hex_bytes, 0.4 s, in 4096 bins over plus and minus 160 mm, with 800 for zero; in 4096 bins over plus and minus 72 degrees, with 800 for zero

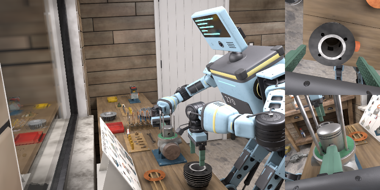R 99 528 1385, 17 18 -97, -99 0 -17, 0. L 208 531 1046, 0 100 0, -13 0 99, 110. Base. Camera 672, -1 23 97, 100 6 0

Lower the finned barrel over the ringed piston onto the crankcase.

80A805838800800800FF480080080080080080000C800800800
